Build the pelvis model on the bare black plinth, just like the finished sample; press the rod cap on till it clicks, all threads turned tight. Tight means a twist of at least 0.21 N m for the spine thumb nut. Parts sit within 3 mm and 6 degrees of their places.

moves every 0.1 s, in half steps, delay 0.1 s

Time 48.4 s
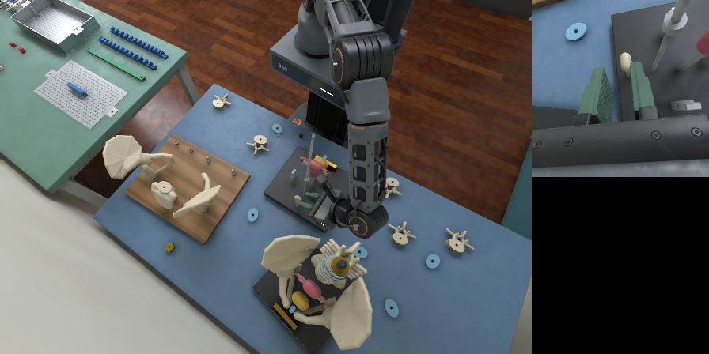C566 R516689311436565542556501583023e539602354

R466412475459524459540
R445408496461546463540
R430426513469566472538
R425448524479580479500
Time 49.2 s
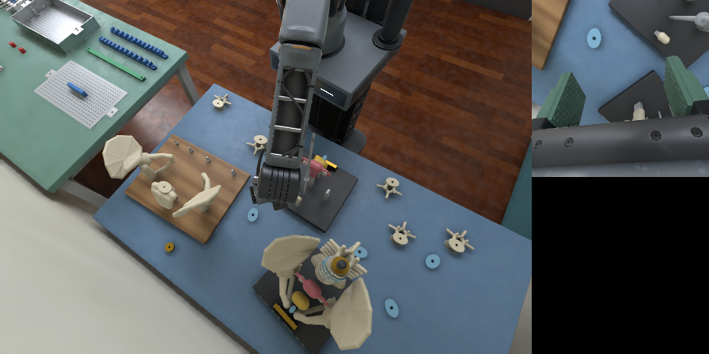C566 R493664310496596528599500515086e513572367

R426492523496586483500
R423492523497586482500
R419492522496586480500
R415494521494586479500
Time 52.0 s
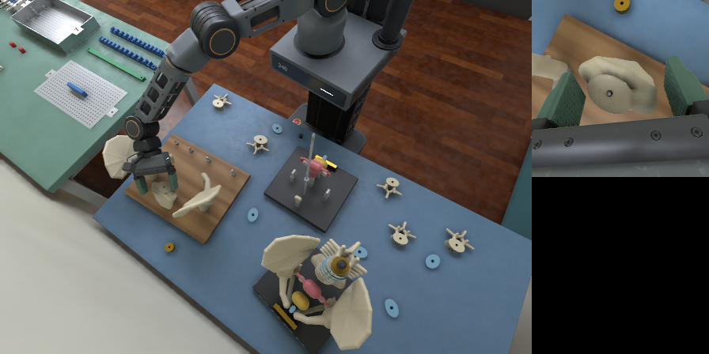C566 R404693322509565425401502490086e461612394

hold
R500500500
R500500500
R500500500500500500460
R500500500500500500460
R500500500500500500460
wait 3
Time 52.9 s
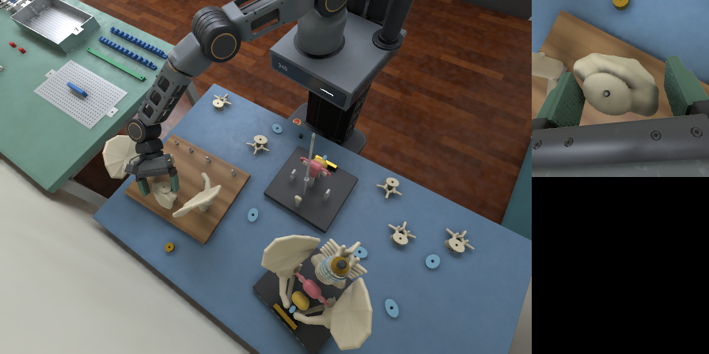C566 R404695322509565425401502490086e461615394

hold
R500500500500500500460
R500500500500500500460
R500500500500500500490
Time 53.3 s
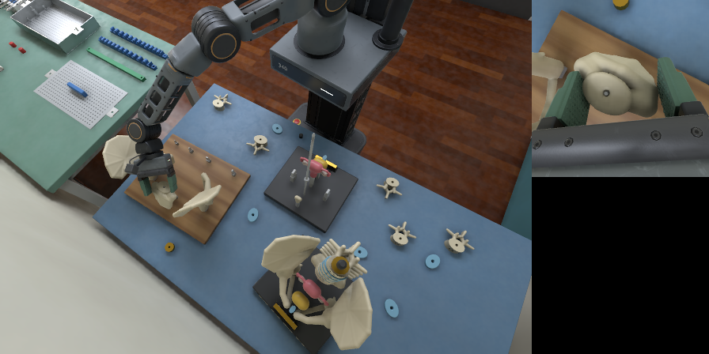C566 R404695322509565425401502490072e461615394

R500496500500500500490
R500484500500500500490
R500466500
R499456499
R499454499500502500500
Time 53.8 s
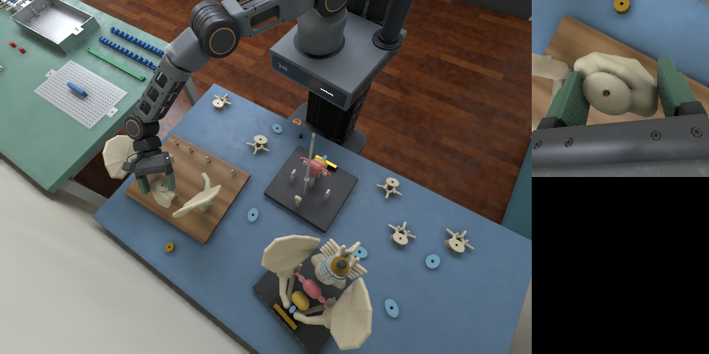C566 R404690322509565425401502490072e461611394

R501442496
R509428490500502503500
R531416480500504506500
R555406471502506507500
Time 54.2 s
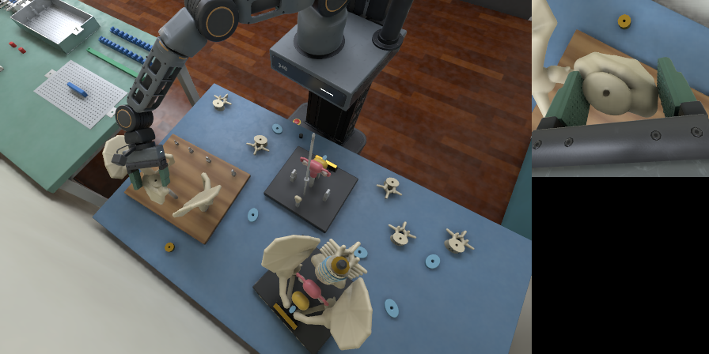C566 R405677321506566425400501492072e463599394

R581408481504504504500
R598418498507500498500
R607426515507498493500
R610430520507498493500
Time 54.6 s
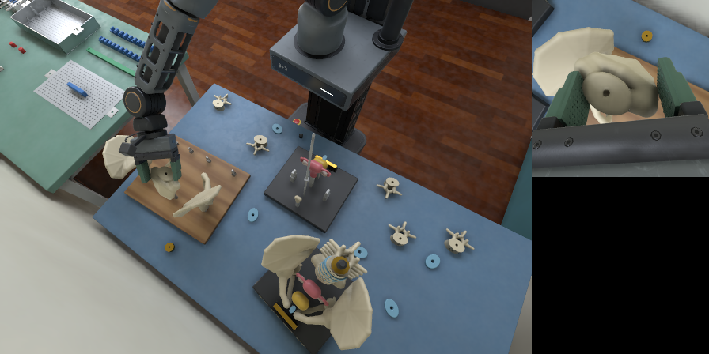C566 R427656319504569428400500495072e478568394

R610430520505498494500
R609430519505500497500
R609432519
R609432519500502500500
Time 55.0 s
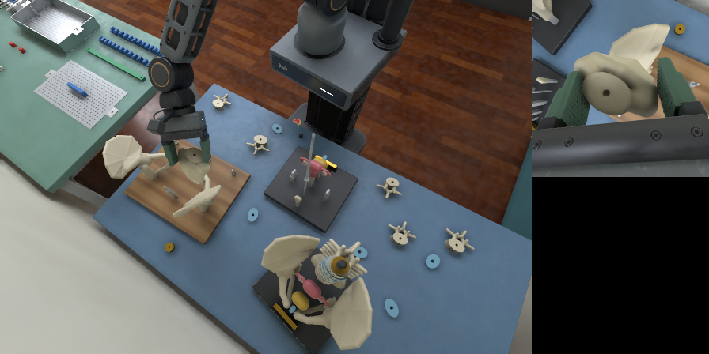C566 R447642323505571430400502495072e491553399

R609432522
R610432523497500500500
R609434525496500502500
R609436525494500500500
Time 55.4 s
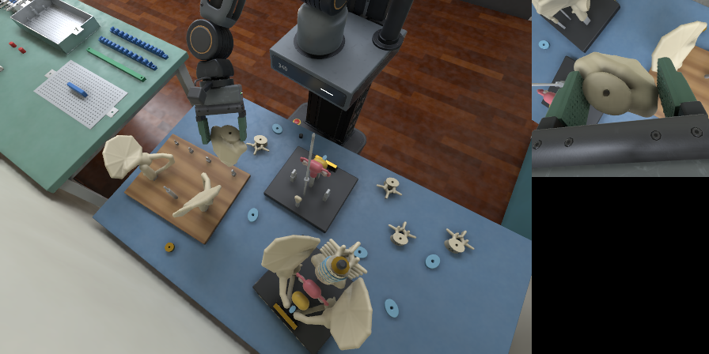C566 R471628328503570429400501496072e511539410

R604438525492500501500
R589446523492500501500
R569458519492500501500
R549470511493498499500
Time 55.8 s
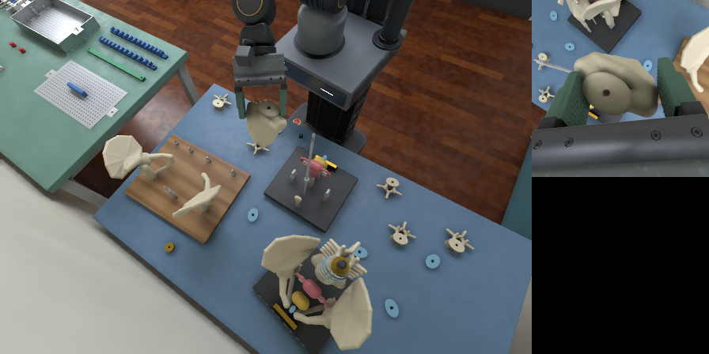C566 R492615333502566425400500497072e528534428

R523484504
hold
hold
hold
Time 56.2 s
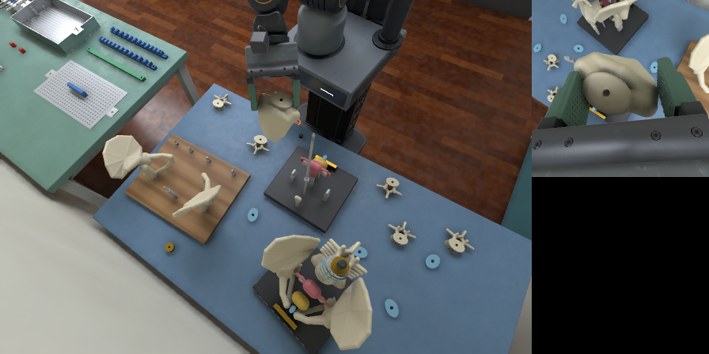C566 R497613334503565424400500496072e532534434

hold
R515500486
R534500471
R546500460500498500500
R550500456500496500500
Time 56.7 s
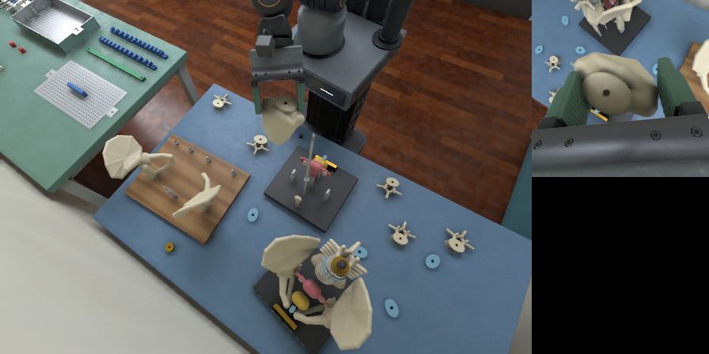C566 R500613331503565424400500497072e531534433

R547498459499496499500
R540500466
R528502477
R516506485
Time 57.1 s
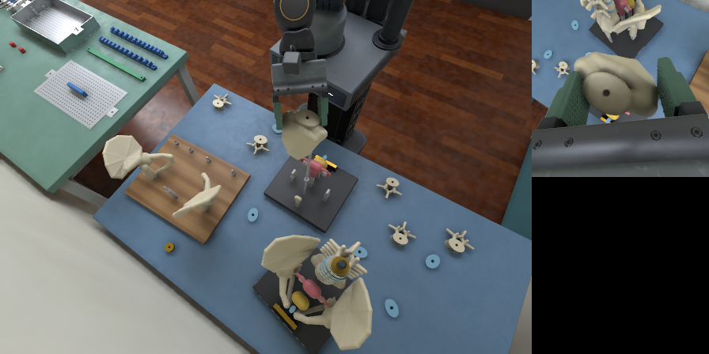C566 R510613323505565424400500494072e529534428

R508508491
R504512496
R503514500
R501512501
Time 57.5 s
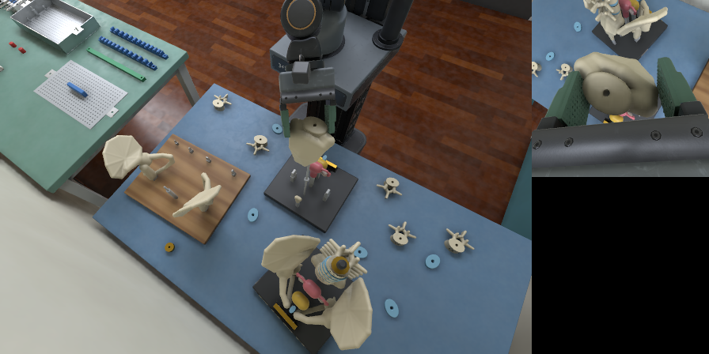C566 R513616320505565424400501494072e529534425

R501510501
hold
R501510501501498501500
hold
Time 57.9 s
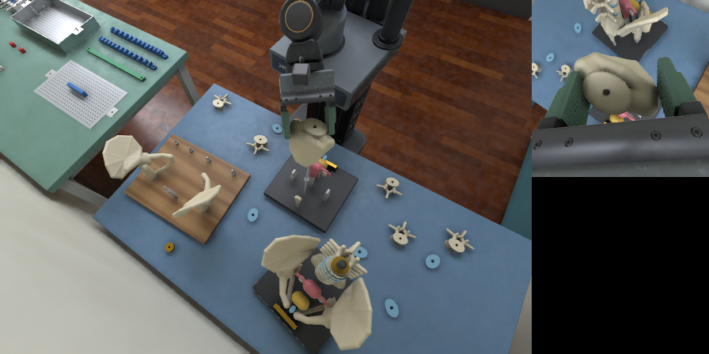C566 R513616320505564423400501495072e528534425

hold
R495498506
R487486512500500500500
R476482518
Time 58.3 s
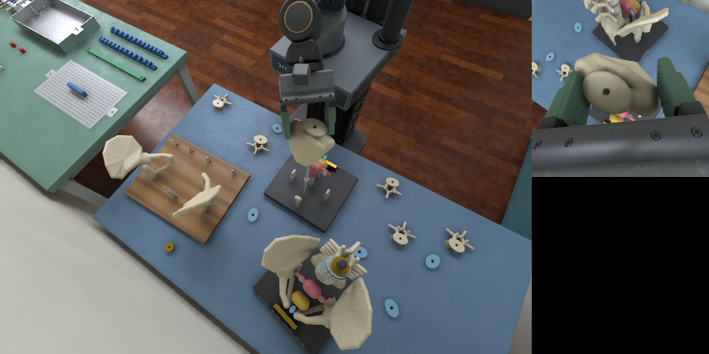C566 R512616320505564424400500494072e528534425

R468490527
R465496530501500501500
R465496530
R465496528
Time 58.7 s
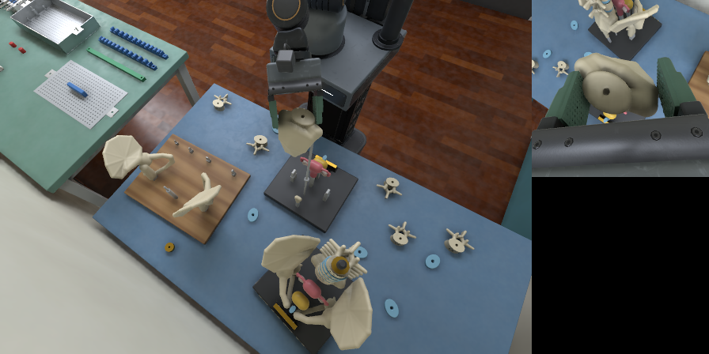C566 R506614326505564423400500494072e529534430

R465496528
R466496526
R470496524
R481498515
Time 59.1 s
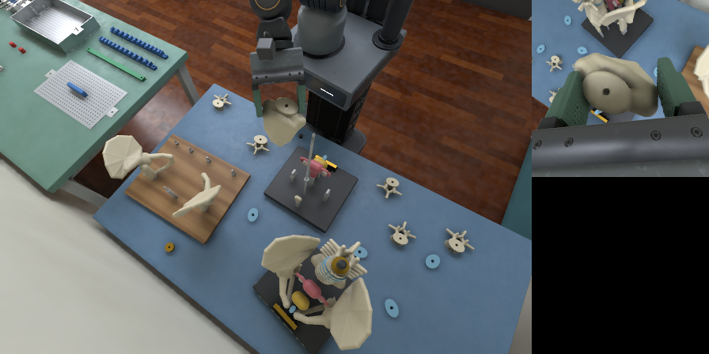C566 R499613332505564423400500494072e531534432

hold
hold
hold
R516498488
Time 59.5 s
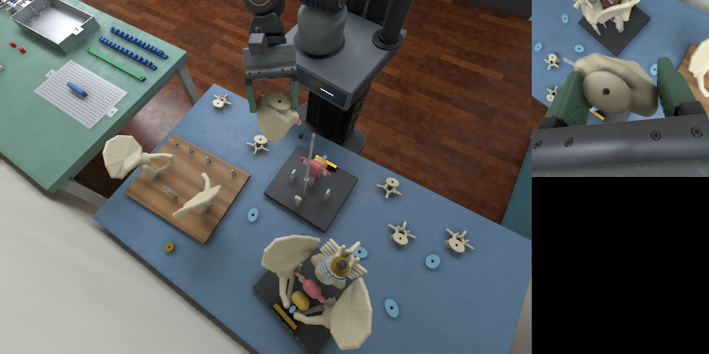C566 R496613334505564423400500494072e531534432

R534498474497500500500
R547498462493500502500
R553498459492500501500
R546500463492500501500
